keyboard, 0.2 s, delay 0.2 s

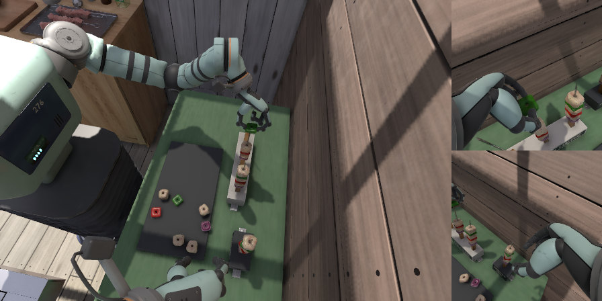R -16 378 22, -1 91 42, 100 0 1, 19, tips 13 17 104, 13 62 105, 5 36 62. L 98 486 352, -8 89 -45, -98 0 18, 15, tips 14 -20 91, 15 -56 92, 5 -38 53. Base. Camera 751, 5 86 51, 100 -6 0

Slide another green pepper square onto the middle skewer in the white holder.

L> f12 s1 x15
